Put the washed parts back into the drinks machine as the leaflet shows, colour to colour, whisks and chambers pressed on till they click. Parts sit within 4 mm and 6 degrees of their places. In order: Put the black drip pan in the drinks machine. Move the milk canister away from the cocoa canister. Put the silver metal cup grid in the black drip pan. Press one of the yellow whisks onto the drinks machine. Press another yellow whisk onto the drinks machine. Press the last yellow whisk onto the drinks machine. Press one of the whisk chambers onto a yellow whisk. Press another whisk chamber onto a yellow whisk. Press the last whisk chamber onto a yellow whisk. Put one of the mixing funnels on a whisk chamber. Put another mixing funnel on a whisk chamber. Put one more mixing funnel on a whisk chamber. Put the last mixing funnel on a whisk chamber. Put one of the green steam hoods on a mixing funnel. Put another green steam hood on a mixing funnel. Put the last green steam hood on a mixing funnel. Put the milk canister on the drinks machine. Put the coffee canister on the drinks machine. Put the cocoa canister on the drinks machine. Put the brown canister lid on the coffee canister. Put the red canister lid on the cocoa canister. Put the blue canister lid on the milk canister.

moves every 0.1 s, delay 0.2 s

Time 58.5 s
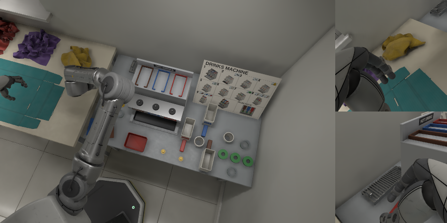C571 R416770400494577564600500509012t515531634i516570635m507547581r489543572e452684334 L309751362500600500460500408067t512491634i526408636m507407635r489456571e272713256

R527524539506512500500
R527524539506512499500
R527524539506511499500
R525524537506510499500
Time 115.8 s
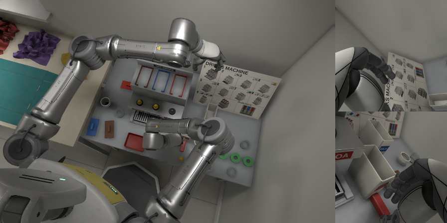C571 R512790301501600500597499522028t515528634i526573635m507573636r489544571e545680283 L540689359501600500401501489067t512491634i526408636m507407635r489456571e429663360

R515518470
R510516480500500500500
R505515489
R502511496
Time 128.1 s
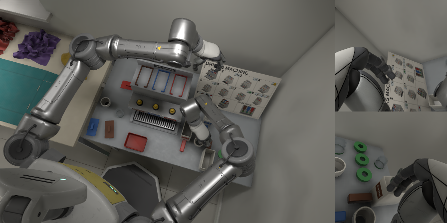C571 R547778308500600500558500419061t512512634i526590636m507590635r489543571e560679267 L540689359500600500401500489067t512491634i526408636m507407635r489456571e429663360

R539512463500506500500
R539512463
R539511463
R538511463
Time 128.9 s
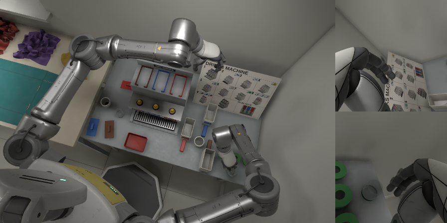C571 R582789276500600500547501412061t512512634i526590636m507590635r489543571e575681236 L540689359500600500401500489067t512491634i526408636m507407635r489456571e429663360

R517512483
R509513490
R503510496
hold
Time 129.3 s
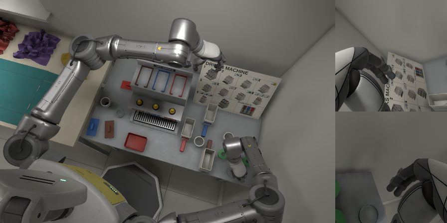C571 R591795267500600500547500412061t512512634i526590636m507590635r489543571e576683231 L540689359500600500401500489067t512491634i526408636m507407635r489456571e429663360

hold
hold
hold
hold
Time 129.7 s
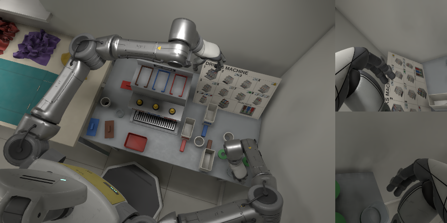C571 R592797267500600500547500412061t512512634i526590636m507590635r489543571e576684231 L540689359500600500401500489067t512491634i526408636m507407635r489456571e429663360

R498498500
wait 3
R498506500
R498514501500501500500
R498521501
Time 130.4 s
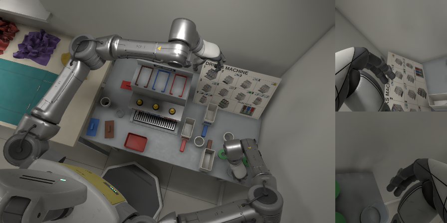C571 R592797267500600500547500412061t512512634i526590636m507590635r489543571e576684231 L540689359500600500401500489067t512491634i526408636m507407635r489456571e429663360

R499523500
R498521499
R499515499500500500500
R499508499
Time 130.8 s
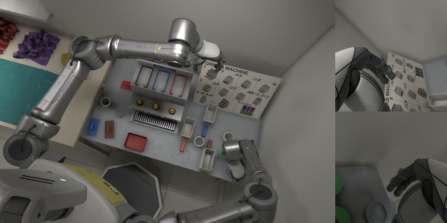C571 R592806267500600500546500411061t512512634i526590636m507590635r489543571e574692234 L540689359500600500401500489067t512491634i526408636m507407635r489456571e429663360

hold
R498499500
hold
Rt500502500i500498500m500498500
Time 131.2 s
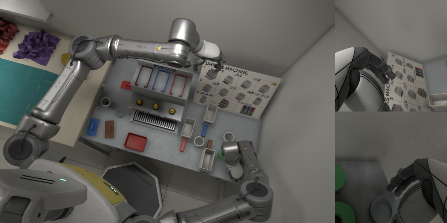C571 R592809267500600500546500411061t512512634i526590636m507590635r489543571e574694235 L540689359500600500401500489067t512491634i526408636m507407635r489456571e429663360

Rt501505500i500495500m500495500
Rm500495500
Rt501504500i500495500m500495500
Rt501504500i500495500m500495500
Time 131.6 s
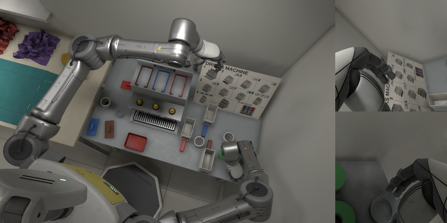C571 R591809267500600500546500411055t513515634i526587636m507587635r489543571e574694235 L540689359500600500401500489067t512491634i526408636m507407635r489456571e429663360

Rt501504500i500495500m500495500
Rt501504500i500495500m500495500
Rt501504500i500495500m500495500
Rt500500499i500499500m500495500
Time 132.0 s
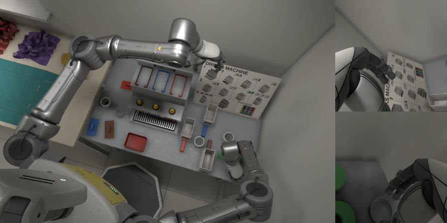C571 R591809267500600500546500411043t513520634i526580636m507579636r489543571e574694235 L540689359500600500401500489067t512491634i526408636m507407635r489456571e429663360

Rt501515497i499493499m500494498r500500499
Rt503532491i498486496m499487495r500500497
Rt505544485i498479494m499482492
R499497500t504541485r500500497
R498489500t504542485i498478494m500480493r500500497e500493504
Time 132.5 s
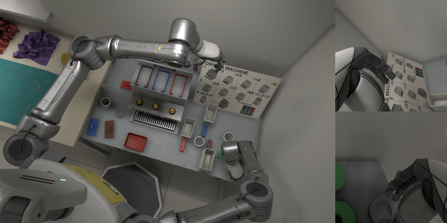C571 R591809267500600500546500411039t514522634i525578635m506577635r489543569e574694235 L540689359500600500401500489067t512491634i526408636m507407635r489456571e429663360

R497480501500499500500t504541485r500500497
R491469506500496500500t504541485r500501497
R484463511500494500500t504542485r500501497
R476459518500491500500t504541485m499480492r500501497
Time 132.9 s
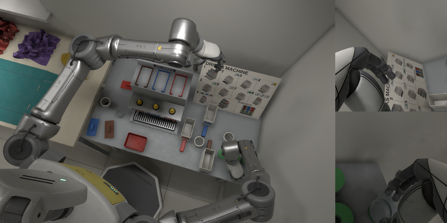C571 R591804268500600500547500412039t514522634i527578635m507577635r489543565e575688235 L540689359500600500401500489067t512491634i526408636m507407635r489456571e429663360

R471458522500489500500t504542485r500501497
R468459525499488500500t504542485
R467460526499488500500t504542485r500501498
R466462527500487500500t504542485r500502499
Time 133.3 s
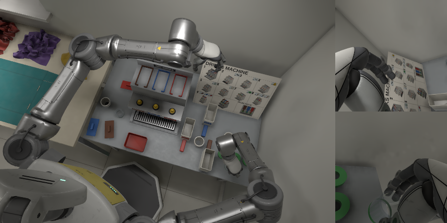C571 R583790274500600501557501418039t514522634i527578635m507577635r489545562e575679236 L540689359500600500401500489067t512491634i526408636m507407635r489456571e429663360

R464464527500486500500t504542485
R463466528500485500500t504542485
R462468529499485501500t504542485
R460471530499484501500t505542485e486484528
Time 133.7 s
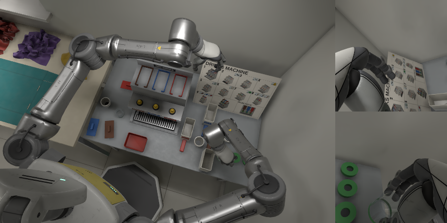C571 R567773286500600500573500432039t514522634i527578635m507577635r489547560e572667244 L540689359500600500401500489067t512491634i526408636m507407635r489456571e429663360

R459474531500484500500t505542485e483484531
R458479532500484500500t505542485
R457483533500484500500t505542485
R456487534500483500500t505542485
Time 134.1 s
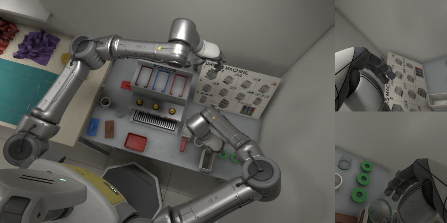C571 R552761299500600500587500450039t514522634i527578635m507577635r489547560e565661256 L540689359500600500401500489067t512491634i526408636m507407635r489456571e429663360

R455490535500483500500t505542485
R455494534500484500500t505542485
R455496534501484500500t505542485
R455497534501484501500t505542485
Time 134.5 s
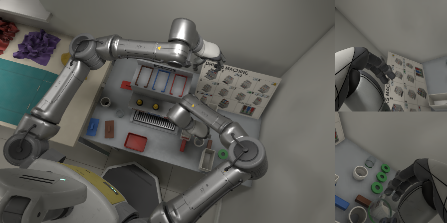C571 R534757313500600499596500472039t514522634i527578635m507577635r489547560e555660271 L540689359500600500401500489067t512491634i526408636m507407635r489456571e429663360

R454497535501485501500t505542485
R455498535501486500500t505542485
R455498534501486500500t505542485
R455498534500486500500t505542485
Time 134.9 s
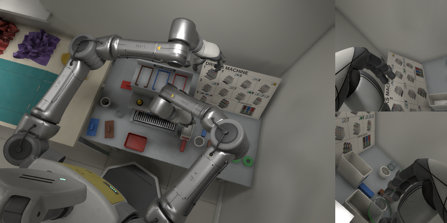C571 R518756326500600500600500491039t514522634i527578635m507577635r489547560e546660281 L540689359500600500401500489067t512491634i526408636m507407635r489456571e429663360

R456498534500487500500t505542485
R458500532501489500500t505542485
R461502529501490501500t505542485
R468505524501492501500t505542485
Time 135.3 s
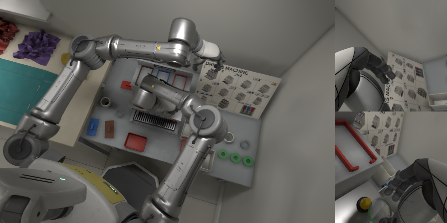C571 R497756343501600499599500512039t514522634i527578635m507577635r489547560e527663295 L540689359500600500401500489067t512491634i526408636m507407635r489456571e429663360

R477509518501494501500t505542485
R487512510t505542485i496478494
R495513503501499500500t505542485
R499509500t505542485
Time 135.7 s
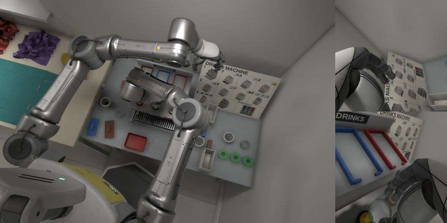C571 R485759352500600499597500523039t514522634i527578635m507577635r489547560e518667300 L540689360500600500401500489067t512491634i526408636m507407635r489456571e429663360

Rt505541485
Rt505541485
Rt505541485
Rt505542485
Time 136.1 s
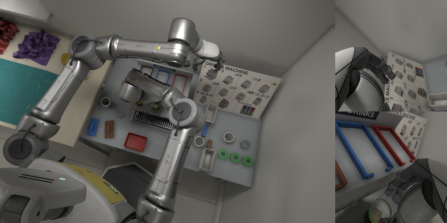C571 R484762353500600500597500523039t514522634i525578635m507577635r489547560e517669300 L540689359500600500401500489067t512491634i526408636m507407635r489456571e429663360

Rt505542485
R501499498t505541485
R502500497t505541485
Rt505541485
Rt505542485
Rt505542485
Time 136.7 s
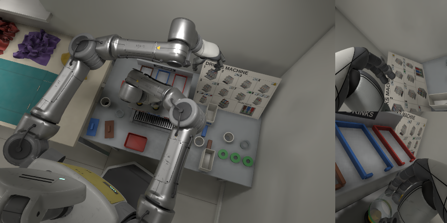C571 R485762353500600500597500523039t514522634i525578635m507577635r489547560e517669300 L540689360500600500401500489067t512491634i526408636m507407635r489456571e429663360

Rt505541485
R499502499t505541485
R499509498501499500500t505541485
R499514497t505542485
R500515496501500500500t505542485
R500513497t505541485
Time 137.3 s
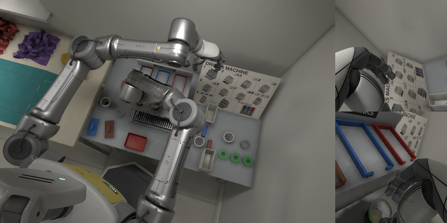C571 R485765353500600500597500524039t514522634i525578635m507577635r489547560e517671300 L540689360500600500401500489067t512491634i526408636m507407635r489456571e429663360

R500509498t505541485
R499505499t504541485
R500503499t504541485
R500502499t504541485
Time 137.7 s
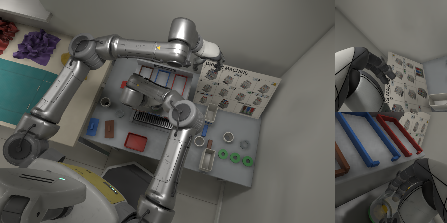C571 R484770352500600501597500523039t514522634i525578635m507577635r489547560e516674300 L540689360500600500401500489067t512491634i526408636m507407635r489456571e429663360

Rt504542485
Rt504541485
Rt504541485
Rt504541485
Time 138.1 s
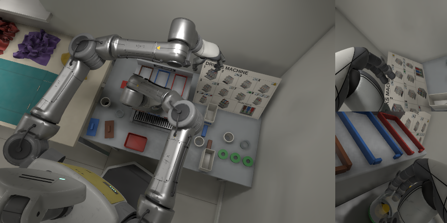C571 R484771352500600501597500523039t514522634i525578635m507577635r489547560e516674300 L540689360500600500401500489067t512491634i526408636m507407635r489456571e429663360

R500501498t504541485
R500504498t504541485
R500507499t504541485
R500508499t504541485i498478494
R500510499t504542485
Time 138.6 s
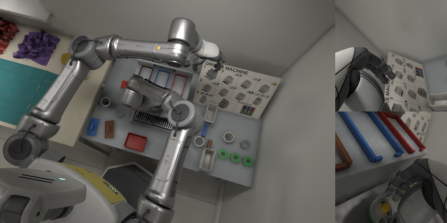C571 R484772352500600501597500523039t514522634i525578635m507577635r489547560e516675300 L540689359500600500401500489067t512491634i526408636m507407635r489456571e429663360

R500513499t504542485m499481493
R499514499t505542485
Rt505542484
R499511499t505542484i497479494
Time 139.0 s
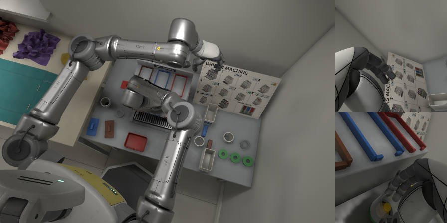C571 R485773352500600502597500523038t514522634i526577635m507577634r489547560e516676301 L540689359501600500401501489067t512491634i526408636m507407635r489456571e429663360

R499506499t505542484
R499501499t505542485
R499497499t505542485
R499495499t505542484
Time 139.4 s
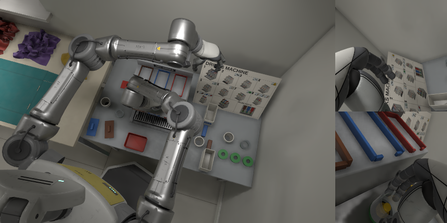C571 R485772352500600501597500523039t514522634i526577635m507577634r489547560e516676301 L540689359500600500401500489067t512491634i526408636m507407635r489456571e430663360

Rt505542484
Rt505542484m499481493
Rt505542484
Rt505542485
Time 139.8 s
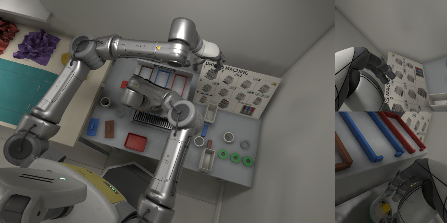C571 R485772352500600501597500523039t514522634i526578635m507577635r489547560e516675301 L540689360500600500401500489067t512491634i526408636m507407635r489456571e429663360

Rt505542485
Rt505542485
Rt502522495i499489498m500490497
Rt500500499i500499500m500499500
Rt500499500i500501500m500501500
hold
Rt500501500i500501500
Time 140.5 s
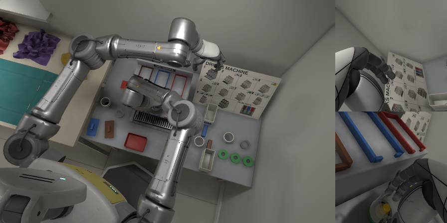C571 R485772352500600501597500523043t514520634i526579636m506578635r489547560e516675301 L540689360500600500401500489067t512491634i526408636m507407635r489456571e429663360

Rt500500499m500500499
Rt499496500i500504500m500504500
Rt499492500i500509500m500509500r500498505
Rt499491500i500511499m500512500
Rt499495500i500506500m500507500r500499506
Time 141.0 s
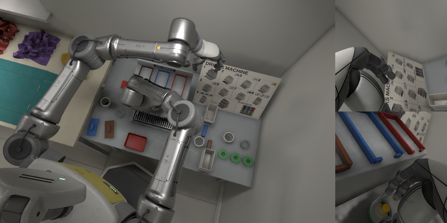C571 R484771352500600501597500523048t513517634i526583636m506582635r489547560e516675301 L540689360500600500401500489067t512491634i526408636m507407635r489456571e429663360

Rm500502500r500499506
Ri500499500r500499505
R500495499t500501500
R500489499r500499502
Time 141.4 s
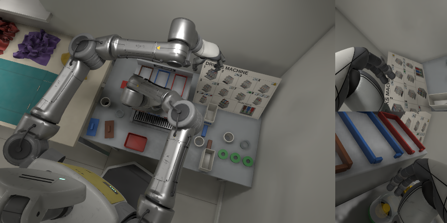C571 R484771352500600501597500523063t512511634i526591636m506590635r489544569e516675301 L540689360500600500401500489067t512491634i526408636m507407635r489456571e429663360

R501481499
R503475498500499500500
R510477495
R521486491500499500500
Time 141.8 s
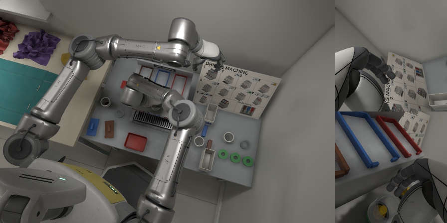C571 R485766352500600501597500523062t512511634i526590635m506590635r489543571e518670300 L540689360500600500401500489067t512491634i526408636m507407635r489456571e429663360

R533497487500499500500
R544505484500498500500
R551510481500498500500
R552512480500498500500
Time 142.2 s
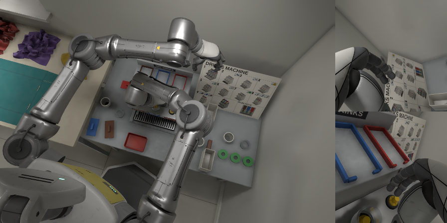C571 R492761349500600501597500525062t512511634i526590635m506590635r489543571e524666296 L540689360501600500401501489067t512491634i526408636m507407635r489456571e429663360

R551513480500498500500
R550513481500497500500
R551513481499497499500
R551513480499497499500
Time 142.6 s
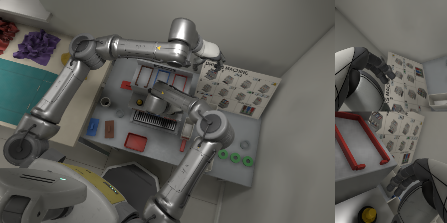C571 R514767342500600501596500528062t512511634i526590635m506590635r489543571e540665287 L540689359500600500401500489067t512491634i526408636m507407635r489456571e429663360

R551512481500497500500
R551512481500497500500
R551512481500497500500
R551512481500497499500e521503473
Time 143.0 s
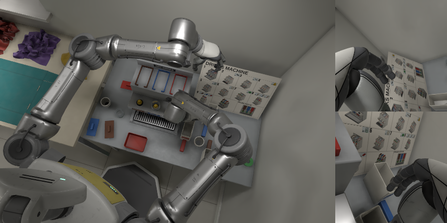C571 R535772334500600501595500533062t512511634i526590635m506590635r489543571e553666275 L540689359500600500401500489067t512491634i526408636m507407635r489456571e429663360

R550512481500497499500e519502473
R550511481500497500500e518505473
R551511481500497500500e517507473
R551511481501497500500e515507474
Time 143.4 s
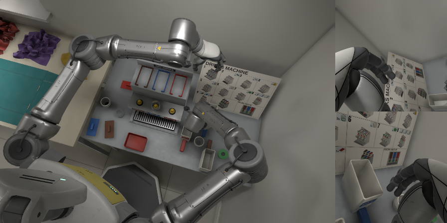C571 R559778326500600500593500538062t512511634i526590635m506590635r489543571e564667259 L540689359500600500401500489067t512491634i526408636m507407635r489456571e429663360

R550511481501497499500
R550511481500497499500
R550511481500498500500
R550511482500498500500
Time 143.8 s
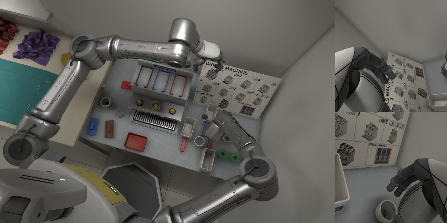C571 R578783319500600500591500541062t512511634i526590635m506590635r489543571e569668251 L540689359500600500401500489067t512491634i526408636m507407635r489456571e429663360

R549511482501498499500
R547511483501498499500
R541510484501498500500
R533511487
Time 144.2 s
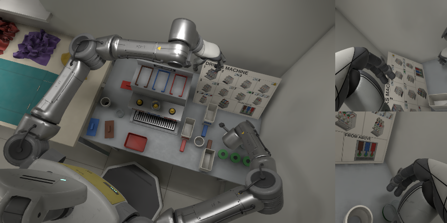C571 R601789311500600500589500545062t512511634i526590635m506590635r489543571e573673241 L540689359500600500401500489067t512491634i526408636m507407635r489456571e429663360

R523511491500499499500e499515503
R513512495e498516506
R504509498e498513506
R499505499e497508505 Le504498498
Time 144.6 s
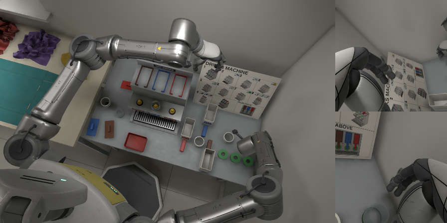C571 R615794306500600500588500547062t512511634i526590635m506590635r489543571e574678240 L540689359500600500401500489067t512491634i526408636m507407635r489456571e429663360

hold
L498498499500500500500
hold
hold
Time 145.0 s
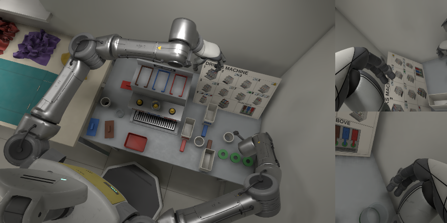C571 R615796306500600500588500547062t512511634i526590635m506590635r489543571e574679240 L540689359500600500401500489067t512491634i526408636m507407635r489456571e429662360

hold
R496498500
hold
hold
hold
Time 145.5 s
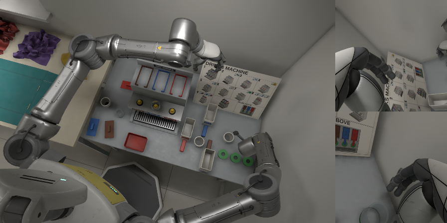C571 R615796306500600500588500547062t512511634i526590635m506590635r489543571e573679240 L540689359500600500401500489067t512491634i526408636m507407635r489456571e429662360

R498506499
R497514499
R497522498
R497525498
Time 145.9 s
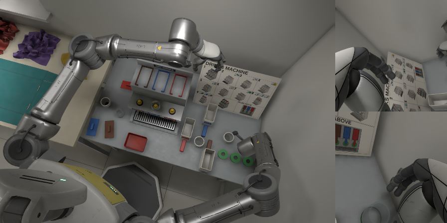C571 R615798306500600500589500547062t512511634i526590635m506590635r489543571e573680241 L540689359500600500401500489067t512491634i526408636m507407635r489456571e429662360

R498522499
R498516499
R498508499
hold
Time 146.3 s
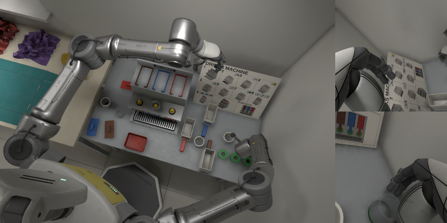C571 R615808306500600500589500547062t512511634i526590635m506590635r489543571e572688243 L540689359500600500401500489067t512491634i526408636m507407635r489456571e429662360

hold
hold
Rt501504500i500496500m500497500
Rt501505500i500495500m500495500
Rt501505500i500495500
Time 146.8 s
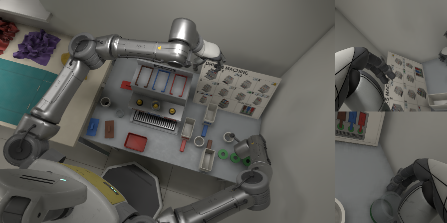C571 R614809306500600500589500547060t512512634i526589635m506589635r489543571e571690244 L540689359500600500401500489067t512491634i526408636m507407635r489456571e429662360

Rt501504500i500495500m500495500
Rt501504500i500495500m500495500
Ri500495500m500495500
Rt501504500i500495500m500495500
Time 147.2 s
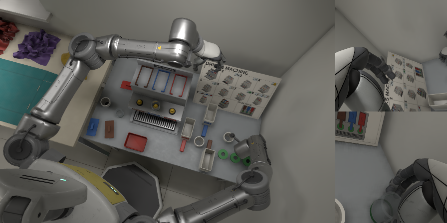C571 R614809306500600500589500547048t513518634i526582635m506583635r489543571e571690244 L540689359500600500401500489067t512491634i526408636m507407635r489456571e429662360

Ri500495500m500495500
Rt500499500i500495500m501500500
Rt500508499i499497499m500497499r500500499
Rt502525495i498491498m500490497r500500497
Rt504540488i498484496m499483494
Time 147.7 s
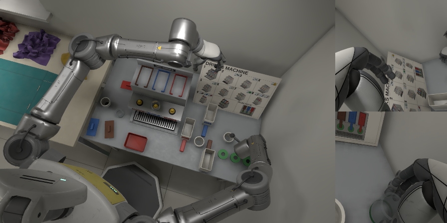C571 R615809306500600500589500547043t513518634i526577635m507579635r489543571e571690244 L540689359500600500401500489067t512491634i526408636m507407635r489456571e429662360

R498493499t504541486i498480495m499481493r500500497
R498485499t504541485i497478493m500478492r500500497
R495477500500501500500t504540485i497477493m500478492r500500497
R489474502t504540485r500500497
